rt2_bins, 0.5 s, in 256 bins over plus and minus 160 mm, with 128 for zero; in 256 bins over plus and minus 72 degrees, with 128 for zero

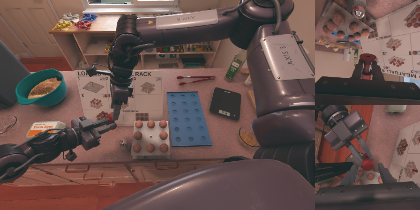R 460 -1 261, -17 41 -90, 97 -7 -22, 55. L 448 31 211, 33 -83 -46, 93 37 0, 21. Base. Head -23 53. Camera 125 -29 691, 55 -24 -80, -40 -92 0

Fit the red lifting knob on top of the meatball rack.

0 125 134 113 128 128 128 126 128 128 128 128 128 128 233 128 128 128 128 128
